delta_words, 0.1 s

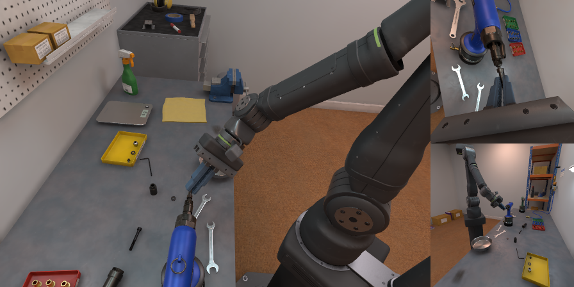R -19 467 366, -58 68 -44, -77 -64 4, 6. Camera 697, 5 66 75, 100 -7 0

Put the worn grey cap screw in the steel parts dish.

R left 1 away 10 tipaway 0 close 6
